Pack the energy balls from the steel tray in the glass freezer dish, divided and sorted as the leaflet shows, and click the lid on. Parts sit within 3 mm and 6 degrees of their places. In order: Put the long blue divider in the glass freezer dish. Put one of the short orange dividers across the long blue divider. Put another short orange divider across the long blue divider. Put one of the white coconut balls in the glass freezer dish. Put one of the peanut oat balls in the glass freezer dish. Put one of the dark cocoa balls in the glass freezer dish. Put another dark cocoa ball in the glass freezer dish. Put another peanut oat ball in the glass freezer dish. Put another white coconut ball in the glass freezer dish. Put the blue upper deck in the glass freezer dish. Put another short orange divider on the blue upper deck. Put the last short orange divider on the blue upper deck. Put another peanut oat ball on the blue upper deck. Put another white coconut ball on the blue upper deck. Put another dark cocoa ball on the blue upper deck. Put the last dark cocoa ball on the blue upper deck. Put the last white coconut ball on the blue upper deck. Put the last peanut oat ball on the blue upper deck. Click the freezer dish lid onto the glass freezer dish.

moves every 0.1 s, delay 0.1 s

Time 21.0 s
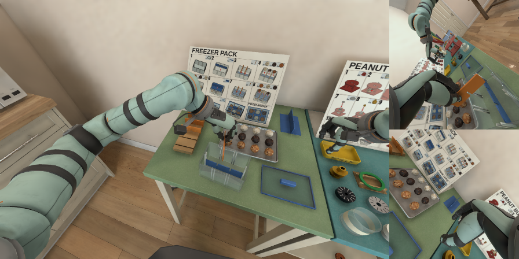C546 R591580319500600500518500598025t513513605i513565605m505537562e629520237 L521582325514598511402512518000t512464604i521455605m505454605e427568313

L516504485502516499500
L511506489501512499500
L505505493501508499500
L501501496
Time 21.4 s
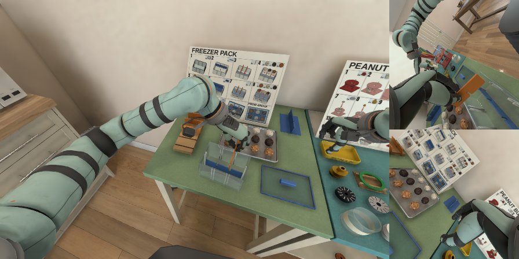C546 R591580319500600500518500598025t513513605i513565605m505537562e629520237 L528584319517598511409511541000t512464604i521455605m505454605e435571314

hold
hold
L498500500501497501500
L497501500502495501500
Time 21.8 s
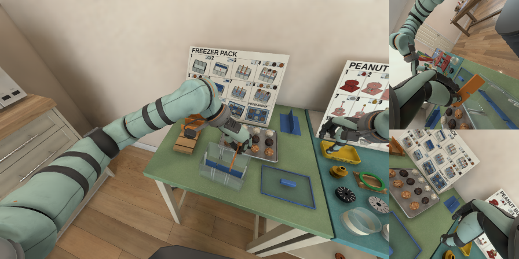C546 R591580319500600500518500598025t513513605i513565605m505537562e629520237 L529585318518598511411511544000t512464604i521455605m505454605e436572313

L497503500
L498505500
L499505499500500501500
L499505499
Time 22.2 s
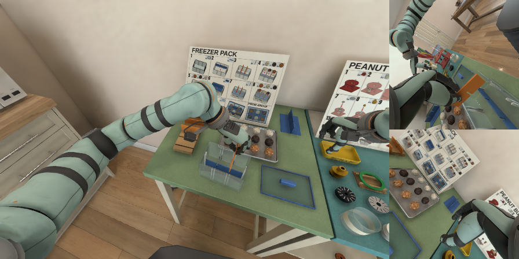C546 R591580319500600500518500598025t513513605i513565605m505537562e629520237 L528587319516598513409510540000t512464604i521455605m505454605e434573313

L498504499
L498504498t507465477i495519490m498519488
L499504499497500501500
L500503501493500503500
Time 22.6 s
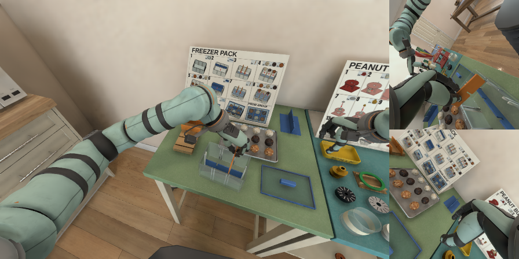C546 R591580319500600500518500598025t513513605i513565605m505537562e629520236 L528589319515598513409509540000t512464604i520455605m505454605e434574312

L500504502490500505500
L501505502489500505500
L501503502493500503500
L500501501
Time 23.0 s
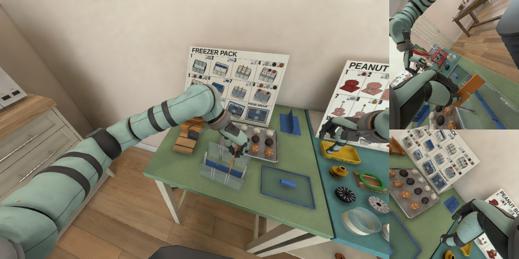C546 R591580319500600500518500598025t513513605i513565605m505537562e629520236 L528592319509600499408509539000t512463604i519455605m505454605e437572313

hold
hold
hold
hold
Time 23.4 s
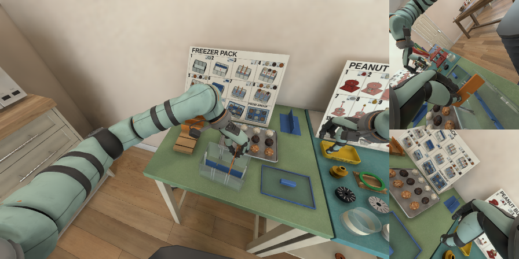C546 R591580319500600500518500598025t513513605i513565605m505537562e629520237 L529593320508600497408509538000t512463604i519455605m505454605e438572314

L499508499
L498518499
L498522499
L499522499
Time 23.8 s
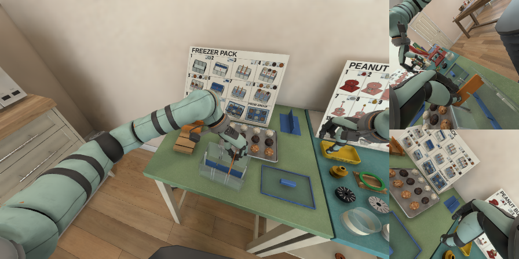C546 R591580319500600500518500598025t513513605i513565605m505537562e629520236 L528597320508600497408509538000t512464604i519455605m505454605e437575312

L499522499
L499521499
L499514499
L499506499
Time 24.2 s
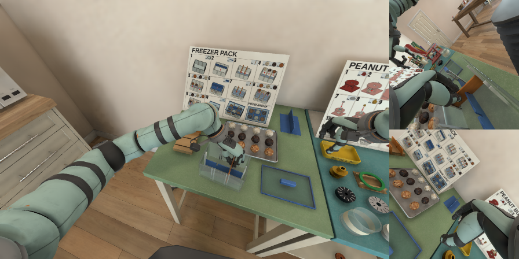C546 R591580319500600500518500598025t513513605i513565605m505537562e629520236 L528607320508600497408509539000t512464604i519455605m505454605e437581309

L499502499
hold
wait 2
Lt503481491i499510496m499510494
Lt500501500i500501500m500501500
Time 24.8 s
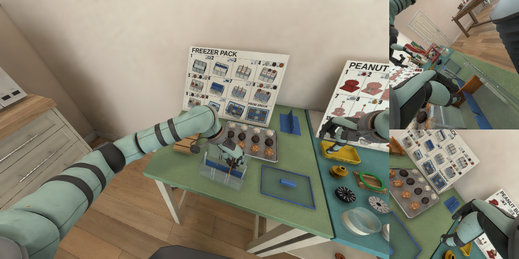C546 R591580319500600500518500598025t513513605i513565605m505537562e629520236 L528609320508600497408509538000t512464604i519455605m505454605e437582309

Li500499500m500499500
Lt500501500i499498500m500498500
Lt500501500i500498500m500498500
Li500497500m500497500
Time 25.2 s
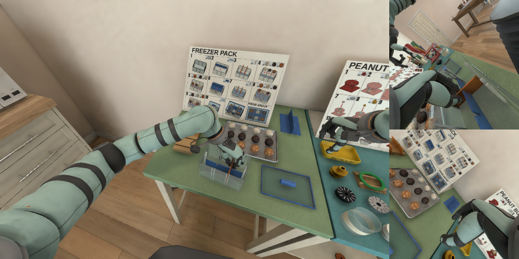C546 R591580319500600500518500598025t513513605i513565605m505537562e629520237 L528609320508600497408509538001t512466605i520454605m506453605e437582309

Lt500510500i500492500m500492500
hold
Lt501508500i500496500m500496500
Lt501503500
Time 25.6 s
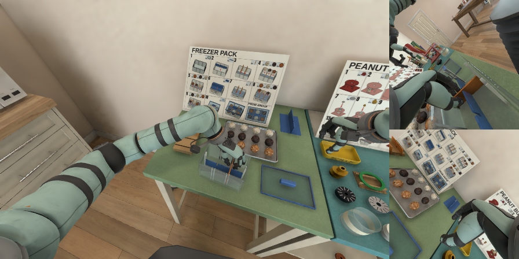C546 R591580319500600500518500598025t513513605i513565605m505537562e629520237 L528609320508600497408509538014t512473605i519447605m506446605e437582309

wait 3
L499498499
hold
L499497499
L499490499
L499480499
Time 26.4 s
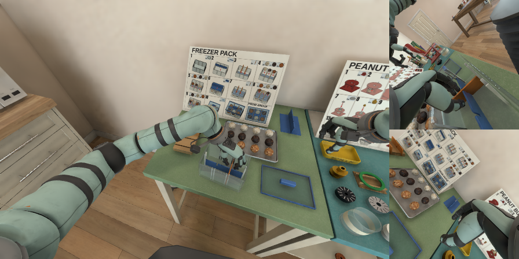C546 R591580319500600500518500598025t513513605i513565605m505537562e629520237 L529609320508600497408509538018t513476605i519446605m506445605e437582309

L499470500e502486507
L499462500e503481509
L497464501500496500500
L494472504500490500500
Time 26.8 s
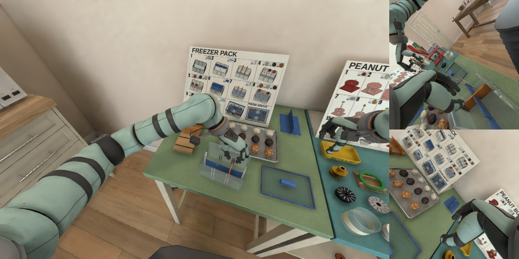C546 R591580319500600500518500598025t513513605i513565605m505537562e629520236 L529597320508600497408509538018t513476605i519446605m506445605e438576312

L491481508499486501500
L486488513499484501500
L483492517500482501500
L482495519500482501500
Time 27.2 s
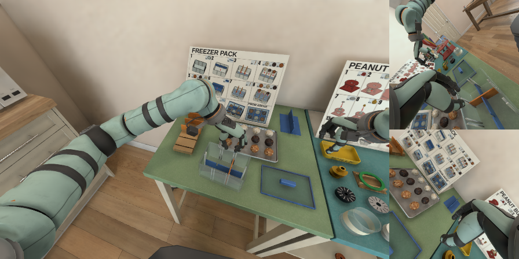C546 R591580319500600500518500598025t513513605i513565605m505537562e629520237 L526589323508600498403508523018t513476605i519446605m506445605e433570314

L483498518499482500500
L483500518499482501500
L483500518500482501500
L483501518500482501500
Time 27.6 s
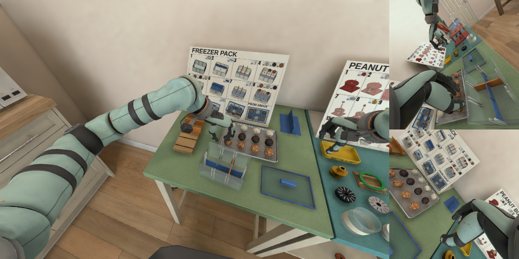C546 R591580319500600500518500598025t513513605i513565605m505537562e629520237 L519588331507600499400507495018t513476605i519446605m506445605e425568313

L483502518500482501500
L483503518500482501500e490502496
L483503518500482501500
R499499499 L483503518500482501500
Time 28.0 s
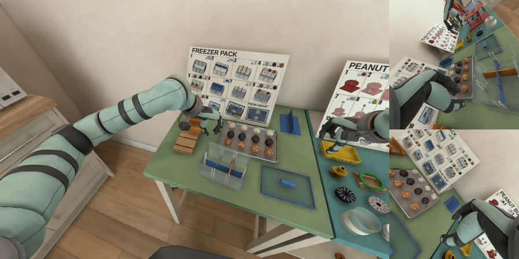C546 R591580319500600500518500598025t513513605i513565605m505537562e629520237 L510590341505600500407505465018t513476605i519446605m506445605e419567312

L483504518500482501500
L483505518500482501500
L483505517500482501500
L484505517500482501500
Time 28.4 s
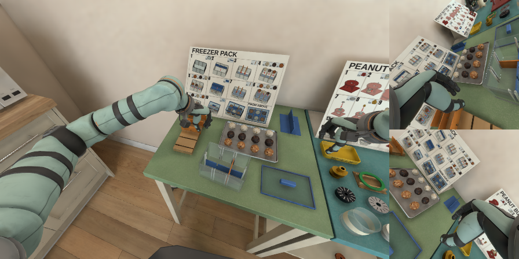C546 R591580320500600500518500598025t513513605i513565605m505537562e629520237 L503592349504600501420503440018t513476605i519446605m506445605e415567310

L484506517500482501500
L484506517500482501500
L483506517500482501500
L484507517500482501500
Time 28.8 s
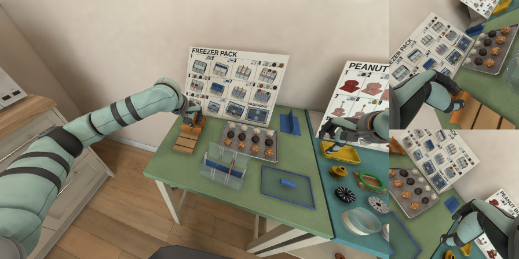C546 R591580320500600500518500598025t513513605i513565605m505537562e629520237 L496595357502600501439502421018t513476605i519446605m506445605e414566310

L485508516500483501500
L486509515500484501500
L489510512500486501500
L493510506500491501500
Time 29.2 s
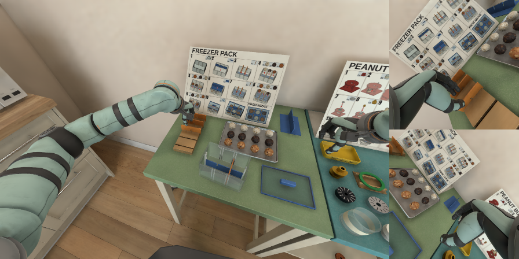C546 R591580320500600500518500598025t513513605i513565605m505537562e629520237 L489599365501600500462500408018t513476605i519446605m506445605e414567310

L497507502500496501500
L499503500
hold
hold
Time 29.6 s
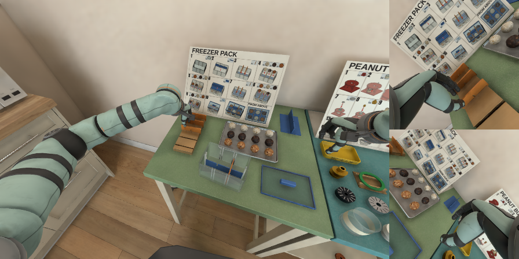C546 R591580319500600500518500598025t513513605i513565605m505537562e629520237 L488603367500600500470500405018t513476605i519446605m506445605e415568310

hold
L500507499t500494500i501505500m500505500
L500514499500499499500
L499513499t500494500i500505500m500505500
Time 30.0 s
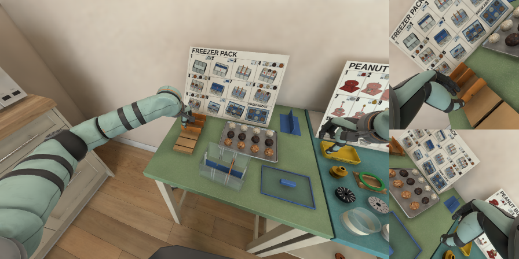C546 R591580320500600500518500598025t513513605i513565605m505537562e629520237 L488606367500600500470500405013t513474605i520448605m506447605e415569309

L499508499t500494500i500505500m500505500
L499503499t500494500i500505500m500505500
Lt500494500i500505500m500505500
L499499499i500505500m500505500
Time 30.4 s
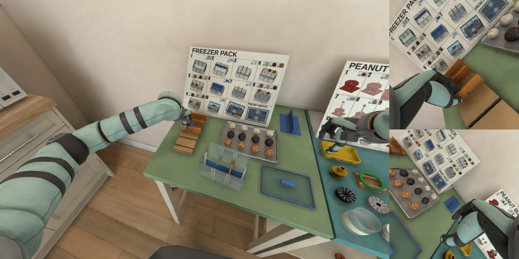C546 R591580319500600500518500598025t513513605i513565605m505537562e629520237 L488609367500600500471500404001t513467605i520454606m506453605e415572308

Lt501491496i499504498m499504498
L499499499t503476488i497511494m499510494
L499498499t505464477i495517490m498515489
L499492499t506463476i495518490m498517489
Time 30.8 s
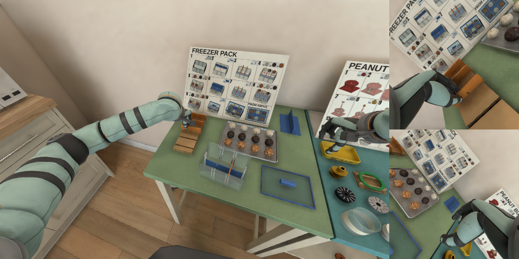C546 R591580320500600500518500598025t513513605i513565605m505537562e629520237 L488609367500600500471500404000t513465604i521455605m506455605e415572308

L499485499501501500500i495519490
L500483498501505500500t506465477
L501483497501510500500
L503481494502514500500
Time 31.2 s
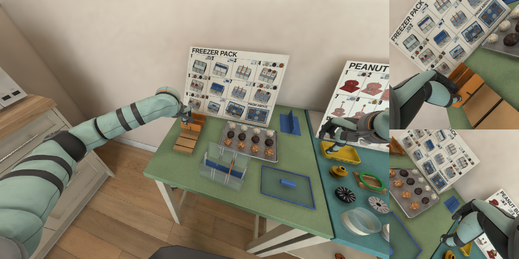C546 R591580319500600500518500598025t513513605i513565605m505537562e629520237 L488604367500600501466501406000t512464604i519455605m505455605e414570309

L504479492502517500500
L505479489502518499500
L508481486502518499500
L509483485502518499500
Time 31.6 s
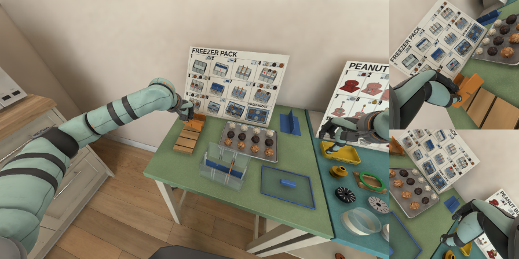C546 R591580319500600500518500598025t513513605i513565605m505537562e629520237 L490596363501600504443504418000t512464604i519455605m505455605e411566309

L510484484502518499500
L510486483503518500500
L511488482503519500500
L511489481502519499500
